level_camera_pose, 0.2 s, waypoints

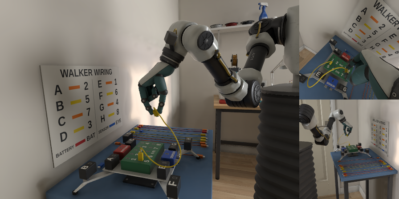R 11 113 500, 10 99 -11, -95 12 30, 2, tips 16 34 124, 17 57 125, 7 45 63, -10 42 56, -22 42 51. Base. Camera 324, -1 16 99, 100 4 0
R503528375510599489405512530002t500500500i500500500m500500500r500500500l500500500 B500500500

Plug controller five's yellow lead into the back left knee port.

R502519365509598481405514527000t502515495i502486494l501499500
